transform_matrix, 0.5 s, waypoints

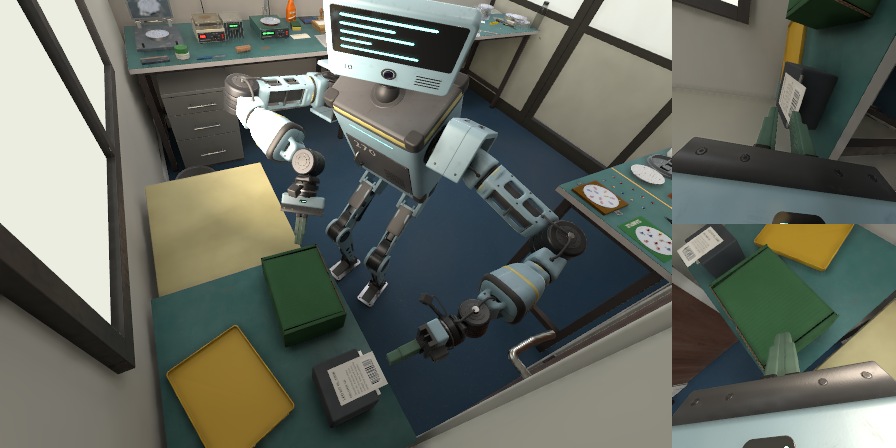R 536 58 136, 54 39 -74, 60 -80 2, 0. L 602 429 105, 88 -42 -24, -22 10 -97, 18. Base. Camera 908 445 828, -53 -39 -75, -66 74 9
right matrix: 0.588 0.598 0.545 0.536 0.458 -0.801 0.386 0.058 0.667 0.023 -0.745 0.136; gripper: 0.000
left matrix: -0.429 -0.216 0.877 0.602 -0.903 0.099 -0.417 0.429 0.003 -0.971 -0.238 0.105; gripper: 0.018
base: 0.000 0.000 0.000

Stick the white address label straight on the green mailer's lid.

left matrix: -0.423 -0.158 0.892 0.626 -0.906 0.074 -0.416 0.418 0.000 -0.985 -0.174 0.075; gripper: 0.017
